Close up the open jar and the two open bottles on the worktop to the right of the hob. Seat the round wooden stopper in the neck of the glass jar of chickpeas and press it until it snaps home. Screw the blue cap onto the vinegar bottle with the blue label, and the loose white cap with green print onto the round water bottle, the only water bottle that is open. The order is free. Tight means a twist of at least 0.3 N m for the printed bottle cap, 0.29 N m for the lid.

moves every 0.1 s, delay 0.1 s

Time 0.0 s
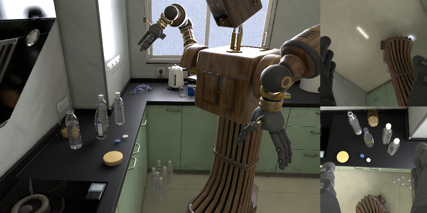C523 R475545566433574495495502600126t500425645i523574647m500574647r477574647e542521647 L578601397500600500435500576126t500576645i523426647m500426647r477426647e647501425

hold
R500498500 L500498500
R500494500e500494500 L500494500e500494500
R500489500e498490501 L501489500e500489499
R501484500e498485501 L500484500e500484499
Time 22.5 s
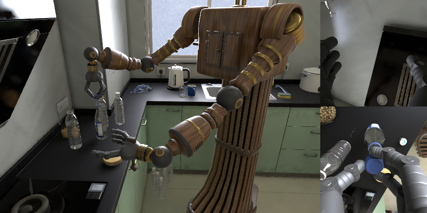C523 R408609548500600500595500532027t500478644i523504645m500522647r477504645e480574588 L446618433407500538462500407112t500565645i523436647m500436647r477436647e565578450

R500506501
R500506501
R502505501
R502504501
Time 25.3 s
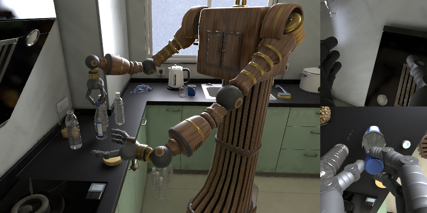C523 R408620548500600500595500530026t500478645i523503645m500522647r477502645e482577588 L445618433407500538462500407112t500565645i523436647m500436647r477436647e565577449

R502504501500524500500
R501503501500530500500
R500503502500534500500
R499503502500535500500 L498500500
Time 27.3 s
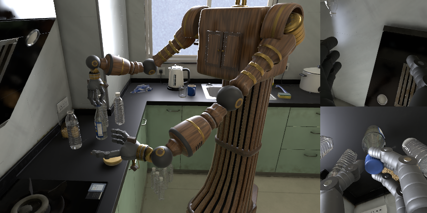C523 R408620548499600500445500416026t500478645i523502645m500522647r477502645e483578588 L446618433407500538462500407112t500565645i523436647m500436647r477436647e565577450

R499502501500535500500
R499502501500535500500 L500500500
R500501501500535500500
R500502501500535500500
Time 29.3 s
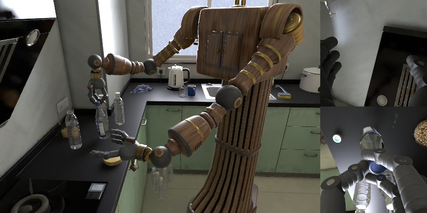C523 R409618548496600501401496511024t500485643i523491639m500527648r477491639e484578591 L445618433407500538462500407112t500565645i523436647m500436647r477436647e565577449

R502491499500499500500
R502493499
hold
hold
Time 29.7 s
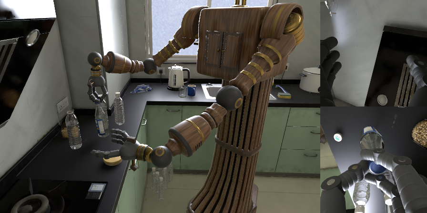C523 R409615548496600501401496510024t500485643i523490639m500527648r477490639e483577591 L445618433407500538462500407112t500565645i523436647m500436647r477436647e565577450

Ri500499500m500465486r500499500 L501499500
hold
R502496501
R503496503
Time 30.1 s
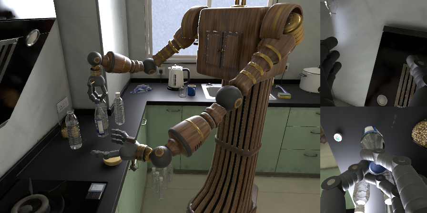C523 R409615548496600501401496510024t500485643i523489639m500527648r477489639e483577591 L445618433407500538462500407112t500565645i523436647m500436647r477436647e565577450

R503496503
hold
hold
R501496500
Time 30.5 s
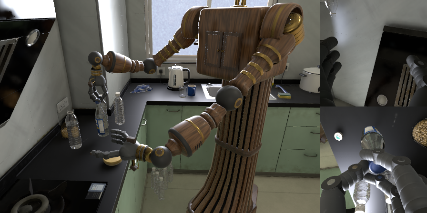C523 R410615549496600500401496510024t500485644i523489639m500527648r477489639e483577592 L445618433407500538462500407112t500565645i523436647m500436647r477436647e565577450

Rt500521490m500464485
R501495499
R501494499500498501500
R502493497500496501500
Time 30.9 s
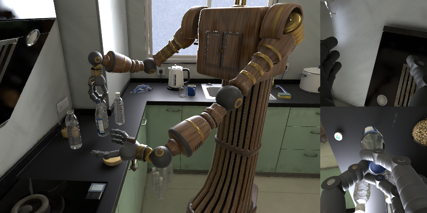C523 R410615549496600501401496510024t500485644i523489639m500527648r477489639e483577592 L445618433407500538462500407112t500565645i523436647m500436647r477436647e565577449

R502493494500493500500
R502492491500490500500
R503491489500487501500 L502499500
R503491484500484501500
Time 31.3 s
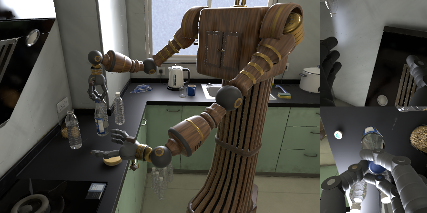C523 R410613547495600500400495499024t500484644i523489639m500527648r477489639e483577590 L445618434407500538462500407112t500565645i523436647m500436647r477436647e565577450

R501490481500481501500 L501499499
R501490478500478501500
R502491477500476500500
R502492476500475500500
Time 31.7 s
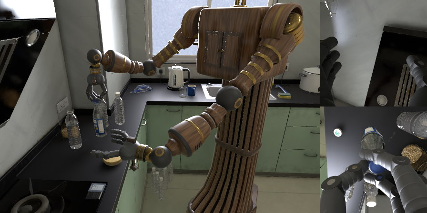C523 R410610538494600499405494470024t500484644i523489639m500527648r477489639e482579583 L445618433407500537463500407112t500565645i523436647m500436647r477436647e565577450

R502492475500475501500
R502492474500475501500
R502492472500475501500
R503492471500475501500
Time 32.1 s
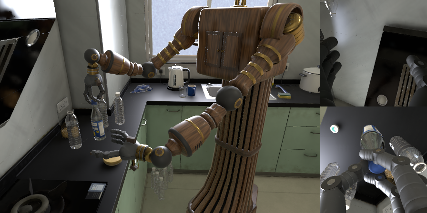C523 R411608527495600497423494436024t500484644i523489639m500527648r477489639e482579572 L445618433407500538462500407112t500565645i523436647m500436647r477436647e565577450

R504492470500475501500
R505491469500475501500t500521491m500464484
R506491469500475501500
R506491470500474501500
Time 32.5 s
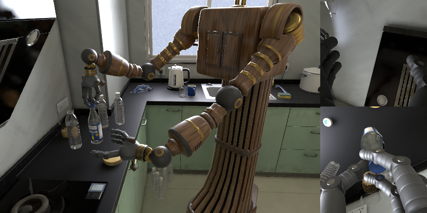C523 R412606513496600495453494412024t500484644i523489639m500526648r477489639e482578560 L445618434407500538462500407112t500565645i523436647m500436647r477436647e565577450

R507491470500474501500
R507490470500475501500 L501499500
R507490471500475501500
R507489472500475501500
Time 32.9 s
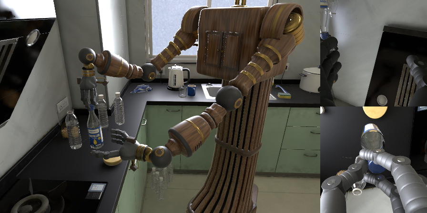C523 R414604499497600494491494401024t500484645i523489639m500526648r477489639e483576548 L445618433407500538462500407112t500565645i523436647m500436647r477436647e565577450

R508489472500475501500
R509487473500475502500
R509486474500475502500t500522490i500499500m500463484r500499500 L502498501
R508487475500475501500 L500498501
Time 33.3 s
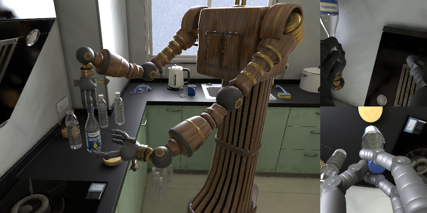C523 R417600486498600493530494405024t500484645i523489639m500526648r477489639e484572537 L446618433407500537463500407112t500565645i523436647m500436647r477436647e565577450

R508487474500475500500
R509487473500475500500
R511486473500474501500
R512485473500474501500
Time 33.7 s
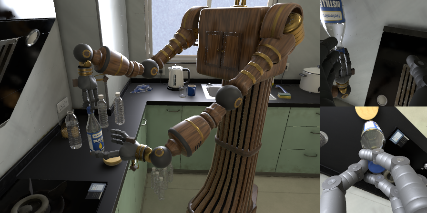C523 R421596474500600493564495424024t500484645i523488639m500526648r477488639e485566528 L445618433407500538462500407112t500565645i523436647m500436647r477436647e565577449

R513485473500475501500
R515485471500475501500 L502499500
R515486471500475501500
R515486472500475501500
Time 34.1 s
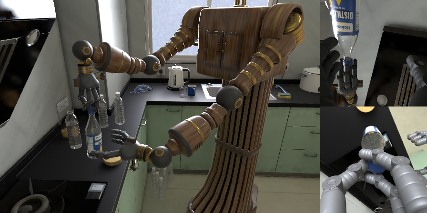C523 R426591462501600494589496455024t500484645i523488639m500526648r477488639e487559519 L445618433407500538462500407112t500565645i523436647m500436647r477436647e565577450

R515487474500475501500
R516487474500475501500
R516487475500475502500i500499500m500463483r500499500
R518487476500475502500
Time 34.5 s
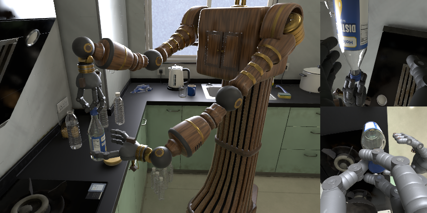C523 R432587449502600496600498492024t500484645i523488639m500526648r477488639e490551510 L445618433407500538462500407112t500565645i523436647m500436647r477436647e565577450

R520487476500475501500 L501498501
R522489476501476501500 L501498500
R524490477501478501500 L501499499
R523491480501481501500
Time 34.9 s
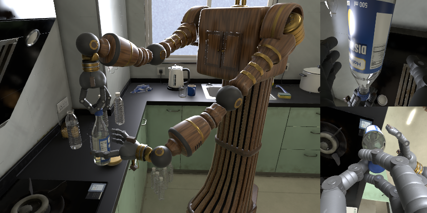C523 R440583439502600497595499530024t500484645i523487639m500526648r477487639e494543504 L445618434407500538462500407112t500565645i523436647m500436647r477436647e565577450

R522492484501485501500
R520492487500488501500
R517494491500491501500
R514495494501494500500
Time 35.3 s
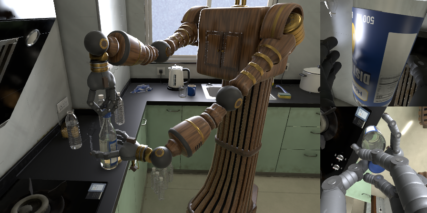C523 R450580430501600499585500553024t500484645i523487639m500526648r477487639e499540499 L445618433407500538462500407112t500565645i523436647m500436647r477436647e565577449

R510496497
R506496499
R503497500
hold
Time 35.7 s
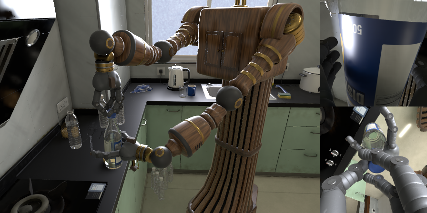C523 R454580428501600500582499558024t500484645i523487639m500526648r477487639e502540497 L445618433407500538462500407112t500565645i523436647m500436647r477436647e565577450

hold
hold
L502498501
Rm500462483 L500499502t500495500i500504500m500504500r500504500
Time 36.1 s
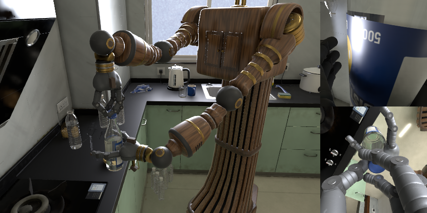C523 R455580428501600500582500558024t500484645i523487639m500526648r477487639e502540497 L446618433407500537463500407112t500565645i523436647m500436647r477436647e565577450

Lt500494500i500505500m500505500r500505500
L499499501i500505500m500505500r500505500
Li500505500m500505500r500505500
R503496501500499501500 Li500505500m500505500r500505500
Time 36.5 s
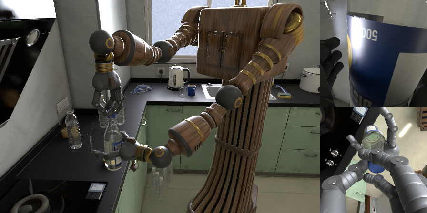C523 R454580428501600500582499557024t500484645i523487639m500526648r477487639e502540497 L445618433407500538462500407103t500561645i523440646m500440646r477440646e565576449

Lt500498500i500505500m500505500r500505500
Lt500497500i500506500m500506500r500506500
R501495501 L502498501t500497500i500506500m500506500r500506500
Lt500496500i500506500m500506500r500506500
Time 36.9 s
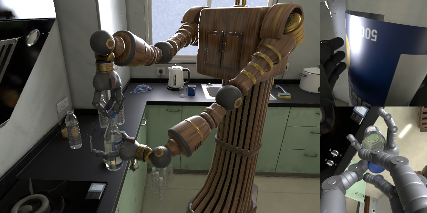C523 R454580428500600500582500558024t500484645i523487639m500526648r477487639e502541497 L445618434407500538462500407095t500559645i523446646m500446646r477446646e565577449

Lt500496500i500506500m500506500r500506500
R502497499 Lt500496500i500506500m500506500r500506500
Lt500496500i500506500m500506500r500506500
Lt500495500i500505500m500505500r500505500
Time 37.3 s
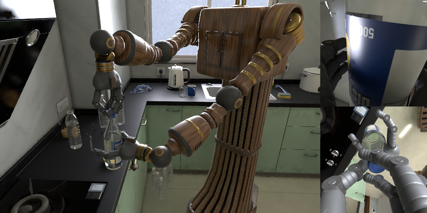C523 R454580428500600500581500558024t500483645i523487639m500526648r477487639e502540497 L445618433407500538462500407084t500555645i523453646m500453646r477453646e565577450

Lt500495500i500505500m500505500r500505500
L501499502t500494500i500505500m500505500r500505500
Lt500499500i500505500m500505500r500505500
Lt500501500i500505500m500505500r500505500
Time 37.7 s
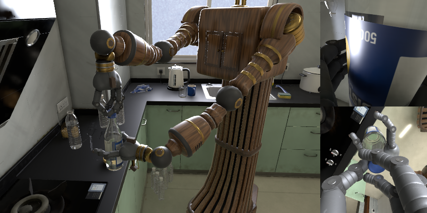C523 R454580428500600500581500558024t500483645i523487639m500526648r477487639e502541497 L445618433407500537463500407073t500550645i523459646m500459646r477459646e565577450

Li500505500m500505500r500505500
Li500505500m500505500r500505500
R501497501 Li500505500m500505500r500505500
Li500505500m500505500r500505500
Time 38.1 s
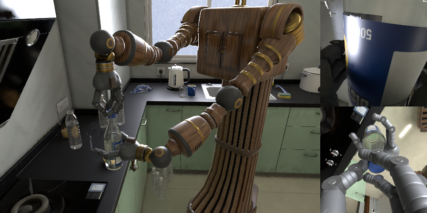C523 R454580428500600500581500558024t500483645i523487639m500526648r477487639e502541497 L445618433407500538462500407068t500551645i523465646m500465646r477465646e565577449

Li500505500m500505500r500505500
R502495501 L502498501i500505500m500505500r500505500
R500496502 L500499502i500505500m500505500r500505500
R499497501 Li500505500m500505500r500505500
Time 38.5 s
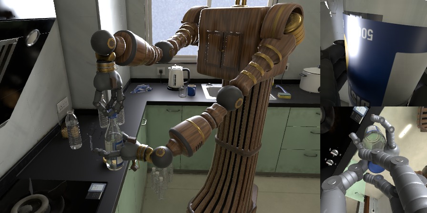C523 R455580428500600500581500558024t500483645i523487639m500526648r477487639e502541497 L446618433407500538462500407063t500551645i523470646m500470646r477470646e565577450

Li500505500m500505500r500505500
Li500505500m500505500r500505500
Li500505500m500505500r500505500
L502498501i500505500m500505500r500505500
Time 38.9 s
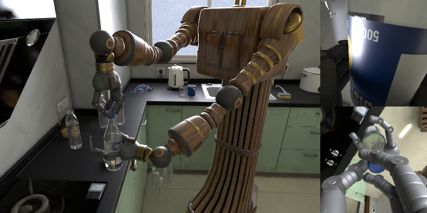C523 R454580428500600500581500558024t500483645i523487639m500526648r477487639e502541497 L445618433407500538462500407057t500551645i523476646m500476646r477476646e565577449

Li500505500m500505500r500505500
R502496501 L502499500i500505500m500505500r500505500
Li500505500m500505500r500505500
R501497499 L501499499i500505500m500505500r500505500
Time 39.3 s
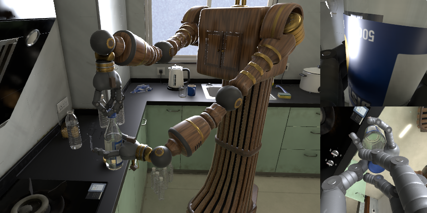C523 R454580429500600500581500558024t500483645i523487639m500526648r477487639e502541497 L445618434407500538462500407051t500551645i523481646m500481646r477481646e565577450

Li500505500m500505500r500505500
Li500505500m500505500r500505500
Li500505500m500505500r500505500
Li500505500m500505500r500505500
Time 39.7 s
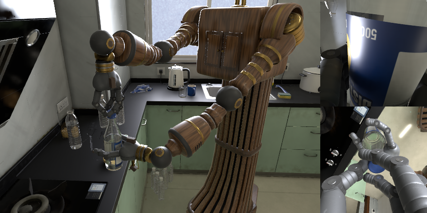C523 R454580428500600500581500558024t500483645i523487639m500526648r477487639e502540497 L445618433407500537463500407046t500551645i523487647m500487647r477487647e565577450

Li500505500m500505500r500505500
Li500505500m500505500r500505500
Lt500497500i500501500m500501500r500501500
Lt500492500i500502499m500502499r500502499
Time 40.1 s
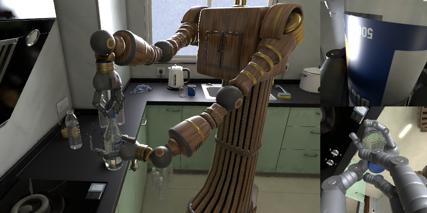C523 R454580428500600500581500558024t500483645i523487639m500526648r477487639e502540497 L445618433407500537463500407040t500551645i523493647m500493647r477493647e565577450

R501496502 Lt500484500i500505498m500505498r500505498
Lt500479498i500508496m500508496r500508496
Lt500480497i500509496m500509496r500509496
L501499500t500484496i500510497m500510497r500510497
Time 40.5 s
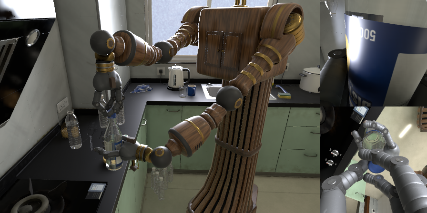C523 R454580428500600500581500558024t500483645i523487639m500526648r477487639e502541497 L445618433407500538462500407024t500539645i523497645m500497645r477497645e565577450

Lt500489498i500510498m500511498r500511498
Li500510498r500512497
Lm500511496
Lr500512495
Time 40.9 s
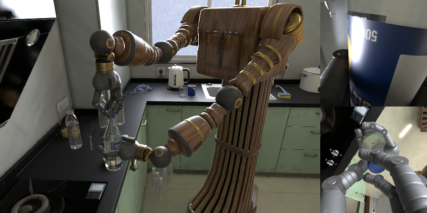C523 R454580428500600500581500558024t500483645i523487639m500525648r477487639e502541497 L445618433407500538462500407011t500530643i523502645m500501645r477500646e565577449

Lt500491499
R501496502 L501498502
R499497501500505500500
R499498501500512500500
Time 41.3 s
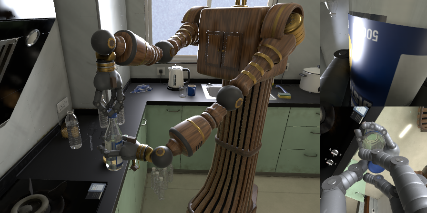C523 R455580428500600500581500558024t500483645i523487639m500525648r477487639e502541497 L446618433407500537463499407012t500531643i523502645m500501645r477500646e565577450

R500497502500520500500
R501497503500528500500
R502497503500532500500 L502498501
R502497503500533500500
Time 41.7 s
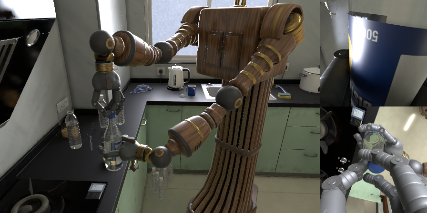C523 R454580428500600500595500531024t500483645i523487639m500525648r477487639e502541497 L445618433407500538462500407012t500531643i523502645m500501645r477500645e565577450

R501497502500532500500 L501498500i500510495
R501498502500532500500
R502498503500532500500
R502497504500532500500 L502498500
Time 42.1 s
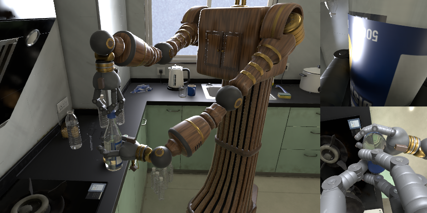C523 R454580429500600500598500482024t500483645i523487639m500525648r477487639e502542497 L445618433407500538462500407012t500531643i523502645m500501645r477500645e565577450

R503496504500532500500
R503497503500532500500 L502498500
R502498501500531500500
R502498501500531500500 L501499499
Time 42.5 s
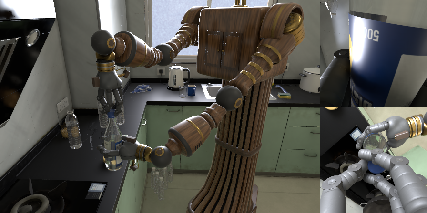C523 R454580430500600499578499437024t500483645i523487639m500525648r477487639e503544498 L445618434407500538462499407012t500531643i523502645m500501645r477500646e565577450

R501497501500500500500 L501499501500500500500
hold
hold
L500499501
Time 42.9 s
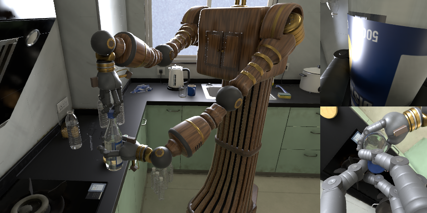C523 R455581430501600499571499429024t500483645i523487639m500525648r477487639e503544498 L446618434408500539461499408012t500531643i523502645m500501645r477501645e565577450

R500497502 L499499501
R500497501
R501497501500506500500 Lt500491499i500510495r500512494
R502497501500513500500 L501499500
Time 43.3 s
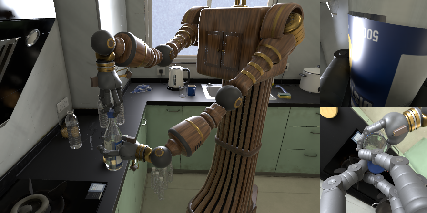C523 R454580430501600499571499429024t500483645i523487639m500525648r477487639e503544498 L445618434408500538462499408012t500531643i523502645m500501645r477501645e565577449

R502497501500513500500
R502497501500507501500
hold
R502497502
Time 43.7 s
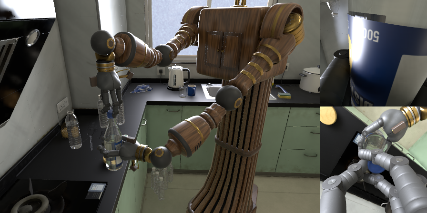C523 R455581430501600499561499421024t500483645i523487639m500525648r477487639e503545498 L445618434408500539461500408012t500531643i523502645m500501645r477501645e565577449

hold
Lt500492499r500511495
Lt500496500i500505498m500505498r500505498
Lt500501500i500500501m500499500r500500501
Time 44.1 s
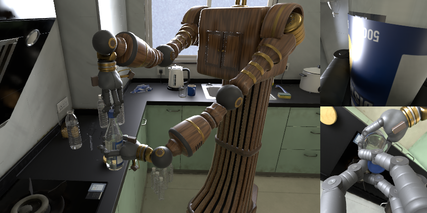C523 R455580430500600499561499421024t500483645i523487639m500525648r477487639e503545498 L446618434408500539461499408012t500531643i523502645m500501645r477501645e565576449

R500497502 Lt500501500i500498500m500498500r500498500
Lt500502500i500498499m500498500r500498499
Lt500503500i500498499m500497500r500498499
R502497500500502500500 Lt500509501i500488500m500488500r500488500
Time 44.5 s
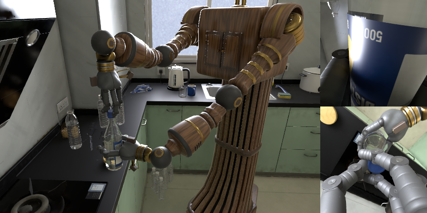C523 R454580430500600499561499421024t500483645i523487639m500525648r477487639e503545498 L445618434408500539461499408018t500534643i523499646m500498646r477497646e564576449

Lt500520501i500471500m500471500r500469500
L501500500t500526500i500455499m500457499r500462500
Lt500529500i500464502m500465501r500463501
Lt500527500i500464501m500466500r500467500
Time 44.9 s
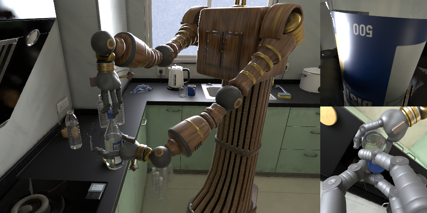C523 R454581430501600500559499420024t500483645i523487639m500525648r477487639e503545498 L445618434408500538462500408058t500550645i523475646m500474647r477473646e565577450

R502496501 L501499501t500517500i500475500m500475500r500477500
L501499500t500510500r500484500
R501497499 L501499499t500503500i500493499
Lt500498500r500496500
